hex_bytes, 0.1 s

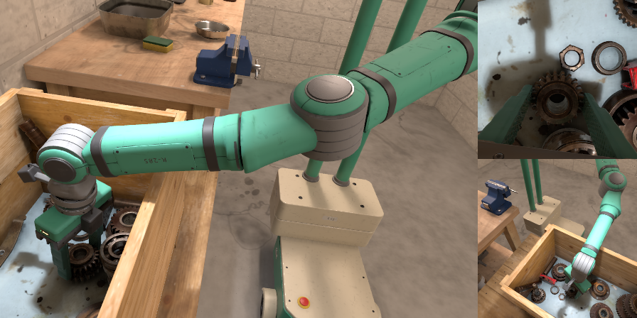R -236 602 425, -10 99 4, 40 0 92, 69. Camera 673, 8 59 80, 99 -14 0

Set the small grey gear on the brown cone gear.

81C7FE7A98008008009BE
